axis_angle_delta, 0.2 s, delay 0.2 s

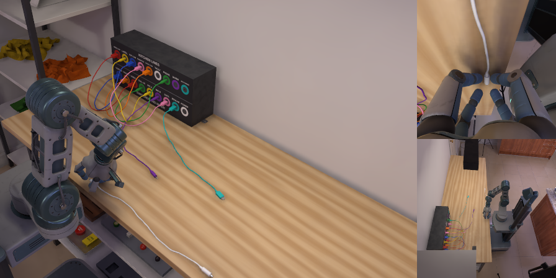R 254 -18 27, 1 49 -87, -69 64 35, 31, tips 0 -25 158, 25 0 157, 0 25 157, -25 0 157. Base. Camera -324 -940 1026, 63 48 -62, 64 -77 5

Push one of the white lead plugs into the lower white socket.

position: 0.0 0.0 -0.2; rotation: -0.53 -0.70 -0.48 0.2; gripper: 3.1; thumb: 0.0 0.0 0.0; index: 0.0 0.0 0.0; middle: 0.0 0.1 0.0; ring: 0.0 0.0 0.0
